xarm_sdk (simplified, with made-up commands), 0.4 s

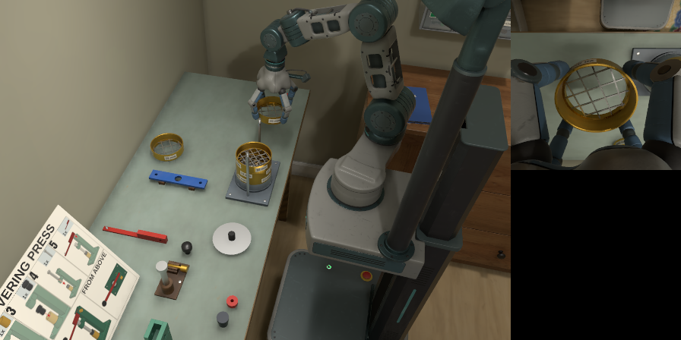R 361 -251 956, 1 0 -100, 68 73 0, 104, tips 0 -60 157, 61 0 157, 0 62 158, -61 0 157. Base. Camera 109 864 1878, 18 -66 -73, -96 -27 0
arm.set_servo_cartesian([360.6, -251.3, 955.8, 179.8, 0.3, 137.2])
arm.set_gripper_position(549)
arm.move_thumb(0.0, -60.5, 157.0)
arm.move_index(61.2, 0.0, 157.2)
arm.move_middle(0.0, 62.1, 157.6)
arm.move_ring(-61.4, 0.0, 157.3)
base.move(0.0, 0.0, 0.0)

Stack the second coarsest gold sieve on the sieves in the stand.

arm.set_servo_cartesian([361.9, -227.1, 1047.9, 179.9, 0.1, 137.2])
arm.set_gripper_position(468)
arm.move_thumb(0.0, -48.9, 156.0)
arm.move_index(42.7, 0.0, 155.8)
arm.move_middle(0.0, 43.5, 155.6)
arm.move_ring(-43.4, 0.0, 156.3)
base.move(0.0, 0.2, 0.0)
